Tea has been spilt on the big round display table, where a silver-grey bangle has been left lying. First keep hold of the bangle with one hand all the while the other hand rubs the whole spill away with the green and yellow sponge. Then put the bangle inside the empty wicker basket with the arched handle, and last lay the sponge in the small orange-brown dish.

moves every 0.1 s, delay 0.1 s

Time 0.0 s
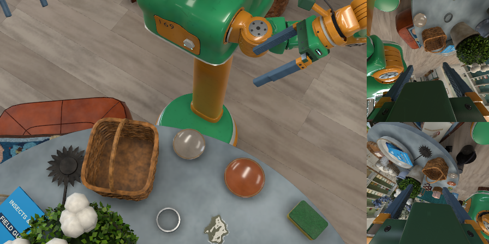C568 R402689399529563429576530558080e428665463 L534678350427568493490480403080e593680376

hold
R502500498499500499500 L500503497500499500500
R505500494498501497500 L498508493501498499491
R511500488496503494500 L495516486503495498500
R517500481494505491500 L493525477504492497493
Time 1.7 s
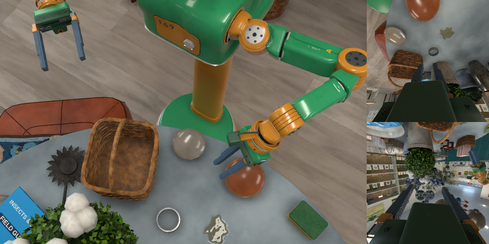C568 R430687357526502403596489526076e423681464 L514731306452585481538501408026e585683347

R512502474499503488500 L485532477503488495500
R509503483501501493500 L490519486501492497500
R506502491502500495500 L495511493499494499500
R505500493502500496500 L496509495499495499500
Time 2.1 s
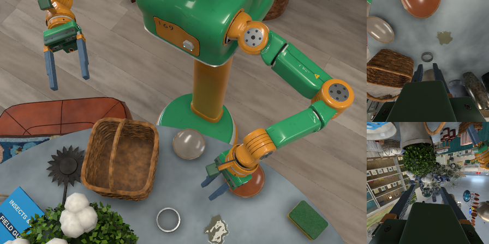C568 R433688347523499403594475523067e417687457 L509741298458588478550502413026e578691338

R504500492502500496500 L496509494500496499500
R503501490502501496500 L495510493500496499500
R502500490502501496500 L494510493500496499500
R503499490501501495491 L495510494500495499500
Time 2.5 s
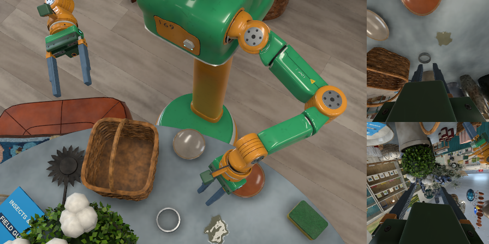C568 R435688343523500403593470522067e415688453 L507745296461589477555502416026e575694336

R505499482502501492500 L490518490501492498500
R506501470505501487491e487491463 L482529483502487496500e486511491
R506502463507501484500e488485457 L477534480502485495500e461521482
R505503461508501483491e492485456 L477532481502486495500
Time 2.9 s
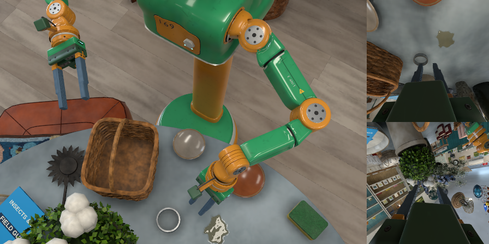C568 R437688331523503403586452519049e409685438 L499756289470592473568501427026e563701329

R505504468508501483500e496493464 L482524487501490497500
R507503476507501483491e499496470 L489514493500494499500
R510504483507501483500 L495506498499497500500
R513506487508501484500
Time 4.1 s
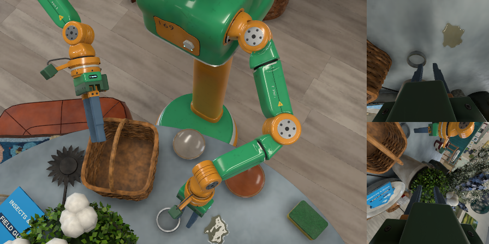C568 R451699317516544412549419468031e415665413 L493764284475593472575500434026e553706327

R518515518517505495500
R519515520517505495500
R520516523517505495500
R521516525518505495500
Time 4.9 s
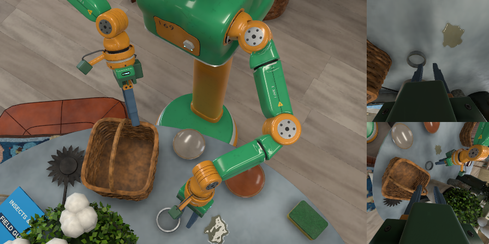C568 R470713337514580442529441425031e426653406 L493764284475593472575500434026e553706327

R520513527516504495500
R518512525515504495500
R515509520512503496500
R510505513508502497500
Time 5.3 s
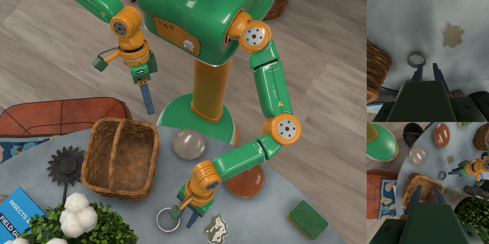C568 R478718346516590459521457412031e429652401 L493764284475593472575500434026e553706327

R505502507504501498500
R501501504502500499500
R500501502
R500500501
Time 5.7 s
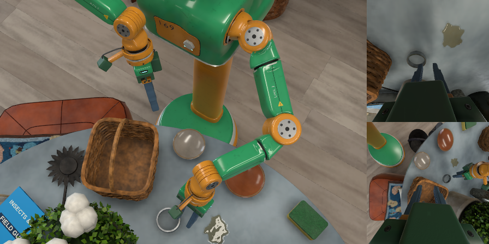C568 R479719348517591463519460410031e430652400 L493764284475593472575500434026e553706327

hold
hold
hold
R500500502 L500499503
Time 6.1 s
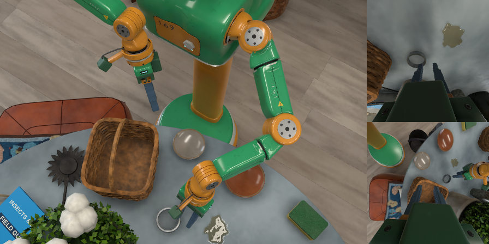C568 R479719348518591463519460410031e430652400 L493764284475593472575500434026e553706327

hold
hold
hold
L497503500
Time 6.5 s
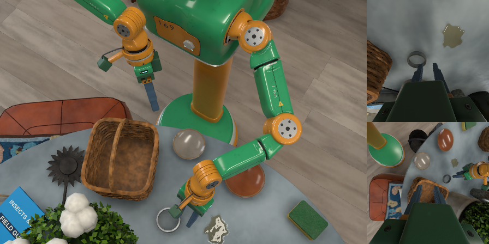C568 R479719348518591463519460410031e430652400 L493764285475593472575500434026e553706327

L495508498
L492516496
L489521495
L490522496
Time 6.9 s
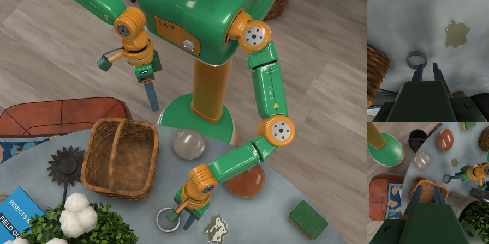C568 R479719348517591463519460410031e430652400 L490770282475593472575500434026e548709327

L494520497
L497516498
L499511500
R500500502 L499505501
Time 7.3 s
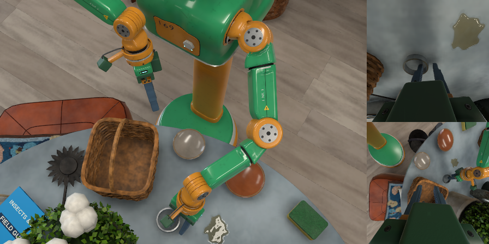C568 R479719348517591463519460410031e430652400 L488778281475593472575500434026e544712328

hold
hold
hold
L500499501500499500474
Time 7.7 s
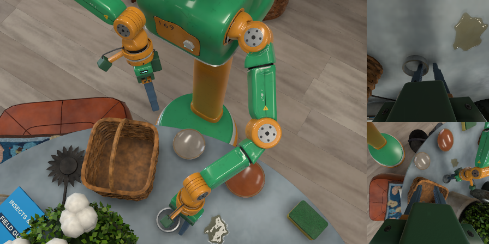C568 R479719348518591463519460410031e430652401 L488778281475593472575500434026e544712328

hold
hold
L501500501
R500500501500501499500 L500497501500501500500
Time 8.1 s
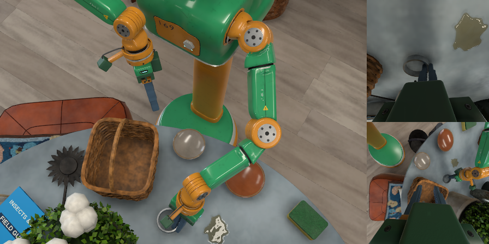C568 R479719348518591463519460410031e430652401 L488778281475593472576500435003e544712328

R501499501500502499500 L500491501500503499500
R503499500502505497500 L500481504499506500500
R506499499503508495500e504499497 L502470508499510500500
R508499498504511493500e505499496 L507464516500513500500
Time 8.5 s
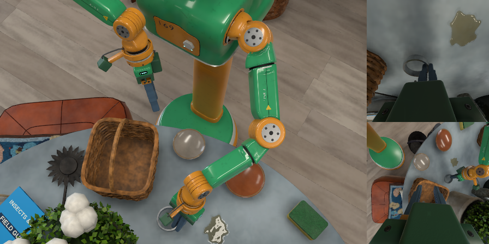C568 R481719347519591464511462408031e431652400 L488770282473592473570499428003e548709327

R509499498504512492500 L512463527500515500500
R509500497505513491500 L516465534500516500500
R509500497505514491500 L517467537500516500500
R509500497505514491500 L513468538501516499500
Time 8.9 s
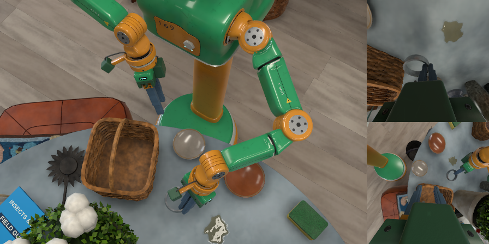C568 R485719345525591468488470405031e432653397 L495755295467592477552497415003e562701329

R509501497505513492500 L509467539501517499500
R509502496506513492500 L502468539500517500500
R510503496506514492500 L496469539500518500500
R510503497506513492500 L490472536500517500500
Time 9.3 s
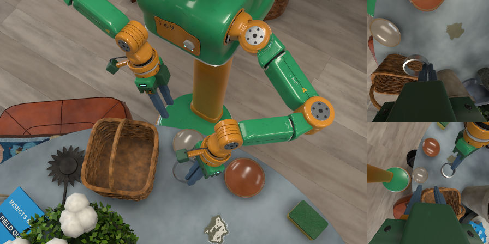C568 R488719343530591471469480407031e433654395 L498743309464591483533495406003e569696331

R508503497505511493500 L486475533499516501500
R506503498504509495500 L486480527499513502500
R504502499502506496500 L489487519500509501500
R502500501501503498500 L494493511
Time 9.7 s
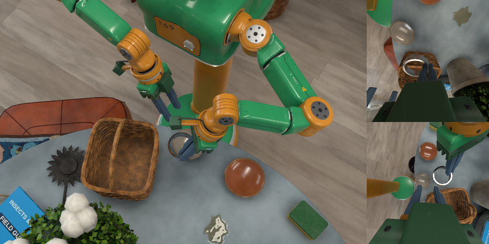C568 R492721342535590473453491412031e435656392 L493733322460591489512493401003e566694329

R500500501 L497497505500502501500
R500500501
hold
L500499502
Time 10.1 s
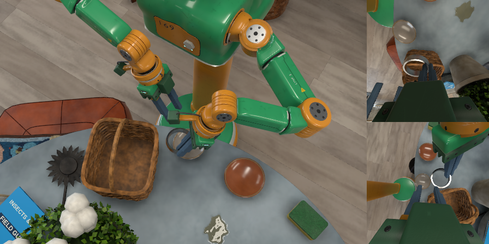C568 R492721341535590473452492413031e435656392 L492732323459591490510493401003e566694329

R501501500
R503504497e505499497
R507508493
R512512488499500500500
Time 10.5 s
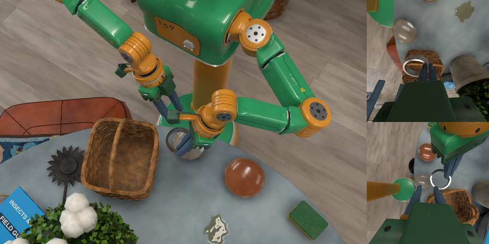C568 R493723339535590473452492413031e437656390 L492732323459591490510493401003e566694329

R513515487
R510516490
R507514494
R505511497
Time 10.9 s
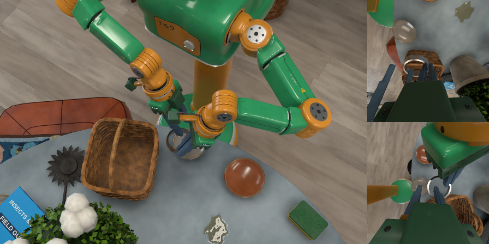C568 R498729334535590473452492413031e442660384 L492732323459591490510493401003e565694329

R503507499
hold
hold
hold
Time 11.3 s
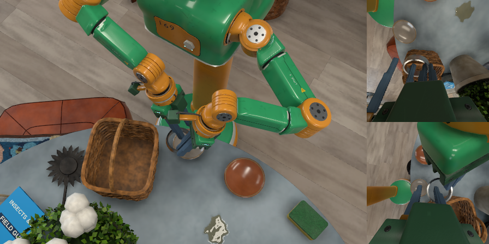C568 R499731334535590472452492413031e443661383 L492732323459591490510493401003e565694329

R500500501500500499469
hold
hold
hold
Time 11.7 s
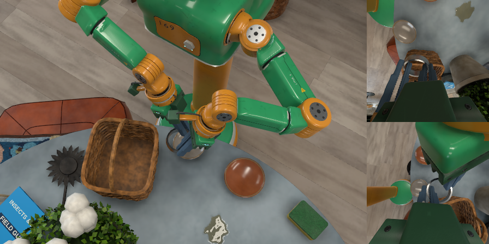C568 R499731333535589472451492413006e443661383 L493732323459591490511493401003e565694329

hold
L499500502500501500500
hold
hold
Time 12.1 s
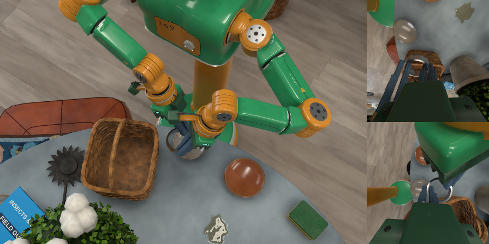C568 R499731333535589472451492413006e443661383 L493732323459591490511494401003e565694329

L499499501500501500521
hold
hold
hold
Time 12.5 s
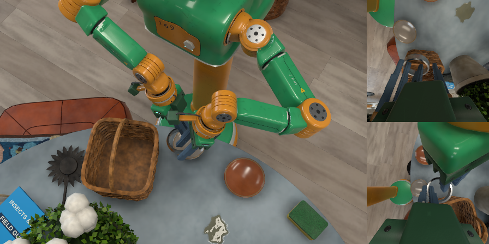C568 R499731333536589472452492413006e443661383 L492732323459591490510494401024e565694329

L500499502
L502494503
L506488502499500500508
L515485497498503498500
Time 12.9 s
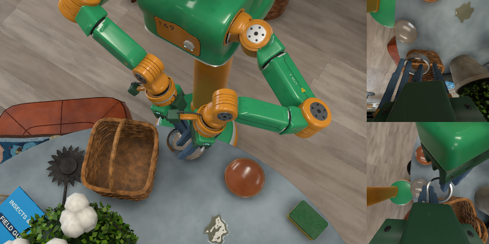C568 R499731333536589472452492413006e443661383 L494729323459591490510493401032e566693329

L524488490497505496521
L531501479495508492500
R499499501 L536513471493512489520
R494497501499500501500 L535517472492513488500
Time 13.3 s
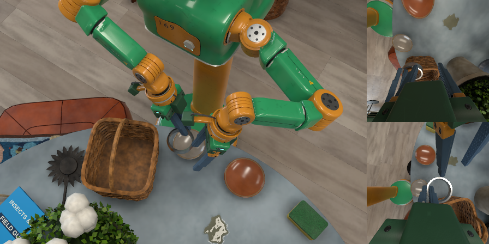C568 R499731333536589472452492413006e442661383 L506729314467594487497486401072e573691333

R487493500498499501500 L532515478492512488508
R476485499497497501500 L532514482492513487500
R466479498496495501500 L536515483493513487500
R459476497495495501500e474501519 L541517483494513486500
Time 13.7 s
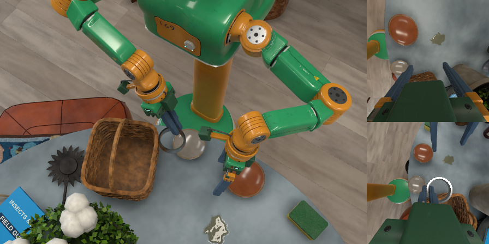C568 R489725332535588470456487411006e435661388 L520736304480596482475477406080e577690337

R456475496495495501500e475502520 L546519484495513486500
R454477496495494501500e477505519 L550520485496512486500
R452480496495493502500e480507517 L552520485496512486500
R449485497498493503500e486508511 L553519486496512487500
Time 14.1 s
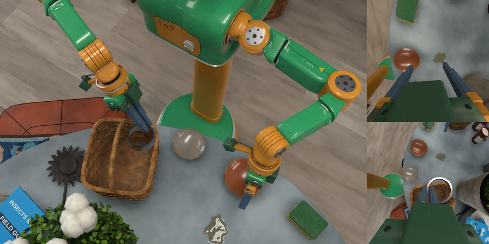C568 R469715330537586466464479409006e424663397 L541745297495597478453478414080e583686344

R448490498501494505500 L553519488497511488500
R447500498505495506500 L553519489497510488500
R449508498507495506500 L553519489496510488500
R461517496508493504500 L550517490496511488500
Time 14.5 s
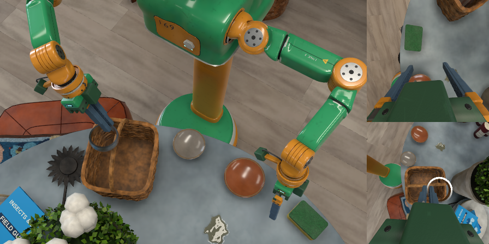C568 R446715330534591474473483405006e422668395 L563754291506596473437483424080e586683349

R475522495507491503500 L544515492497511488500
R488520495504492502500 L533511494498508490500
R496515497502495501500 L521506497498505494500
R499508500 L510502500
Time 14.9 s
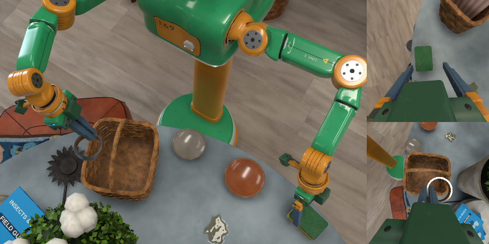C568 R439723327534593486484491402005e429674386 L577759287514594469427489433080e587682350

R500502502500499500500
R500500502 L500499502500500499500
L500500501500500499500
L500500501
